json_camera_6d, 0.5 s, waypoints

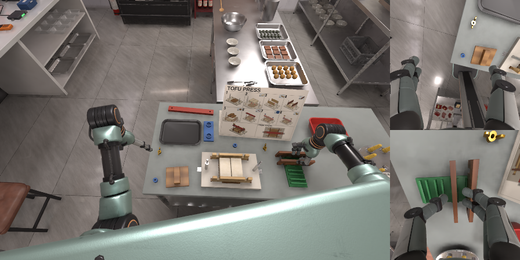R 506 134 837, 0 52 85, 4 -85 52, 26, tips 0 -22 145, 12 21 147, -12 21 146. L -259 89 689, 0 53 85, 99 -14 9, 126, tips 0 75 145, 12 -74 147, -12 -74 147. Base. Camera 1689, 0 -53 -85
{"right": {"position": [0.506, 0.134, 0.837], "rotation": [-0.999, -0.029, 0.020, 0.035, -0.851, 0.524], "gripper": 0.026, "thumb": [0.000, -0.022, 0.145], "index": [0.012, 0.021, 0.147], "middle": [-0.012, 0.021, 0.146]}, "left": {"position": [-0.259, 0.089, 0.689], "rotation": [-0.170, -0.837, 0.521, 0.985, -0.144, 0.090], "gripper": 0.126, "thumb": [0.000, 0.075, 0.145], "index": [0.012, -0.074, 0.147], "middle": [-0.012, -0.074, 0.147]}, "base": [0.000, 0.000, 0.000]}

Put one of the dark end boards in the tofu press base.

{"right": {"position": [0.506, 0.142, 0.849], "rotation": [-0.999, -0.029, 0.020, 0.035, -0.851, 0.525], "gripper": 0.019, "thumb": [0.000, -0.018, 0.145], "index": [0.012, 0.018, 0.146], "middle": [-0.012, 0.017, 0.146]}, "left": {"position": [-0.260, 0.089, 0.689], "rotation": [-0.170, -0.837, 0.521, 0.985, -0.145, 0.089], "gripper": 0.126, "thumb": [0.000, 0.075, 0.145], "index": [0.012, -0.074, 0.147], "middle": [-0.012, -0.074, 0.147]}, "base": [0.000, 0.000, 0.001]}
